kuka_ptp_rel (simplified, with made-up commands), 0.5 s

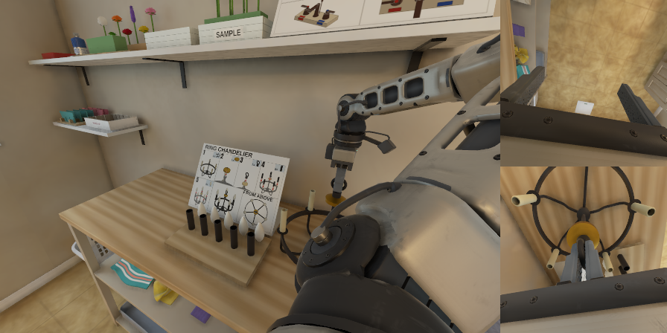R joints 41 144 -72 100 -54 71 138, 93 -615 1115, 0 0 -100, 3 100 0, 7. L joints 149 14 -119 75 -34 98 -130, 398 67 1328, 0 0 -100, 0 100 0, 110. Torso joints 478. Base. Head -62 24. Camera 83 -82 1386, 43 -81 -41, -88 -47 0

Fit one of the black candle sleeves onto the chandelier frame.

R: PTP_REL {A1 -0.56, A2 0.94, A3 1.16, A4 -0.68, A5 1.09, A6 1.36, A7 0.28}
R: GRIP(34.3)
L: PTP_REL {A1 0.02, A2 0.10, A3 -0.01, A4 0.11, A5 -0.02, A6 -0.04, A7 0.00}
